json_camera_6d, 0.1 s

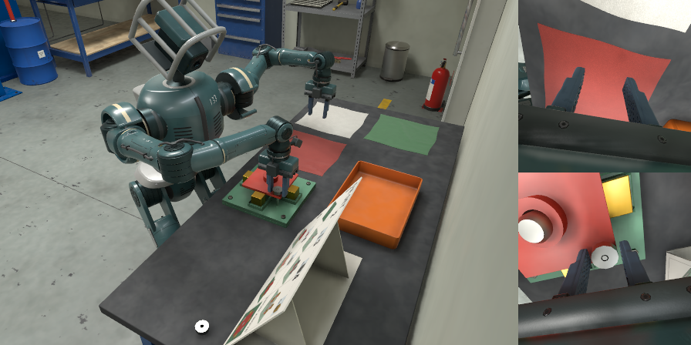R 57 53 1187, 1 83 56, 87 28 -42, 38. L 230 -233 1530, -3 85 53, 87 28 -40, 50. Base. Camera 819, -1 -81 -58
{"right": {"position": [0.057, 0.053, 1.187], "rotation": [0.502, -0.487, 0.715, 0.865, 0.275, -0.419], "gripper": 0.038}, "left": {"position": [0.230, -0.233, 1.530], "rotation": [0.486, -0.446, 0.751, 0.873, 0.279, -0.399], "gripper": 0.050}, "base": [0.000, 0.000, 0.000]}

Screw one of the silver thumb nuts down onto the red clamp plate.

{"right": {"position": [0.057, 0.053, 1.187], "rotation": [0.500, -0.487, 0.716, 0.866, 0.274, -0.418], "gripper": 0.035}, "left": {"position": [0.230, -0.233, 1.530], "rotation": [0.486, -0.446, 0.751, 0.873, 0.279, -0.399], "gripper": 0.050}, "base": [0.000, 0.000, 0.000]}
